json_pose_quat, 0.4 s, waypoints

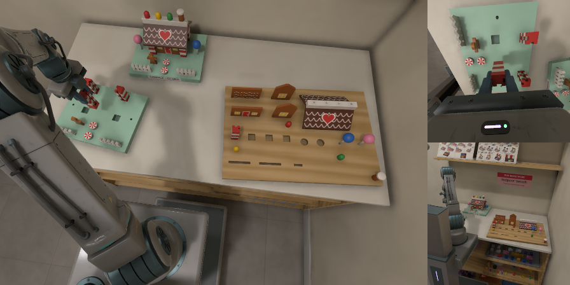R 485 334 142, 0 -1 -100, 99 -11 0, 26. Base. Camera 144 -149 797, 34 5 -94, 13 -99 0
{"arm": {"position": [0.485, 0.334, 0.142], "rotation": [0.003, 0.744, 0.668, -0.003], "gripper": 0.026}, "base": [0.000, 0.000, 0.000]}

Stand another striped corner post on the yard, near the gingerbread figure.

{"arm": {"position": [0.486, 0.399, 0.110], "rotation": [0.003, 0.745, 0.667, -0.001], "gripper": 0.000}}
